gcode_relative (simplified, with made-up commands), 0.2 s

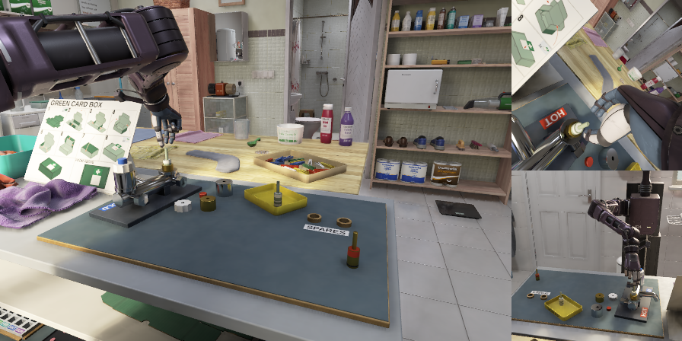R 650 -37 969, 0 0 -100, 99 17 0, 30, tips 12 18 104, 20 61 105, 5 61 105, -8 34 56, -18 33 50. Base. Camera -88 -573 1155, 90 32 -30, 34 -94 -1

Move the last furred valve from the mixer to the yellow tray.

G91 G1 X0.1 Y0.3 Z-0.4 A0.0 B0.1 C0.3 S29.8
